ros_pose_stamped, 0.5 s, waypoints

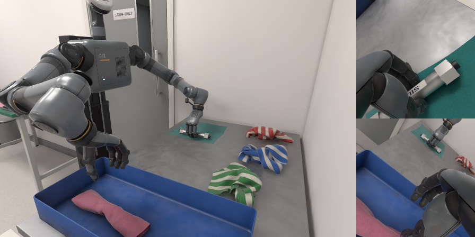R 520 -444 955, 0 0 -100, -2 100 0, 50, tips 17 14 124, 27 80 125, 6 80 125, -16 80 121. L 498 186 819, 1 20 -98, 0 98 20, 17, tips 18 -32 122, 25 -65 124, 6 -65 124, -14 -66 121. Base. Camera 920 -754 1260, -45 83 -32, 88 48 0
right_pose: {position: {x: 0.5198, y: -0.4436, z: 0.9548}, orientation: {x: 0.009, y: -1.000, z: -0.001, w: 0.001}}
right_gripper: {position: 0.0498}
right_thumb: {thumb_x: 0.0166, thumb_y: 0.0136, thumb_z: 0.1235}
right_index: {index_x: 0.0266, index_y: 0.0800, index_z: 0.1247}
right_middle: {middle_x: 0.0056, middle_y: 0.0799, middle_z: 0.1246}
right_ring: {ring_x: -0.0156, ring_y: 0.0803, ring_z: 0.1209}
left_pose: {position: {x: 0.4981, y: 0.1858, z: 0.8192}, orientation: {x: 0.000, y: 0.995, z: 0.102, w: 0.003}}
left_gripper: {position: 0.0168}
left_thumb: {thumb_x: 0.0176, thumb_y: -0.0319, thumb_z: 0.1224}
left_index: {index_x: 0.0252, index_y: -0.0650, index_z: 0.1240}
left_middle: {middle_x: 0.0056, middle_y: -0.0653, middle_z: 0.1244}
left_ring: {ring_x: -0.0143, ring_y: -0.0663, ring_z: 0.1211}
base: {forward: 0.0000, left: 0.0000, turn_left: 0.000}

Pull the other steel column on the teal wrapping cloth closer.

right_pose: {position: {x: 0.5198, y: -0.4439, z: 0.9546}, orientation: {x: 0.009, y: -1.000, z: -0.005, w: 0.000}}
right_thumb: {thumb_x: 0.0167, thumb_y: 0.0133, thumb_z: 0.1236}
right_index: {index_x: 0.0265, index_y: 0.0798, index_z: 0.1247}
right_middle: {middle_x: 0.0056, middle_y: 0.0790, middle_z: 0.1246}
right_ring: {ring_x: -0.0158, ring_y: 0.0806, ring_z: 0.1208}
left_pose: {position: {x: 0.4971, y: 0.1331, z: 0.8189}, orientation: {x: 0.000, y: 0.996, z: 0.093, w: 0.003}}
left_gripper: {position: 0.0024}
left_thumb: {thumb_x: 0.0211, thumb_y: -0.0629, thumb_z: 0.1090}
left_index: {index_x: 0.0233, index_y: -0.0463, index_z: 0.1172}
left_middle: {middle_x: 0.0056, middle_y: -0.0544, middle_z: 0.1204}
left_ring: {ring_x: -0.0144, ring_y: -0.0623, ring_z: 0.1200}
base: {forward: 0.0001, left: 0.0000, turn_left: 0.000}
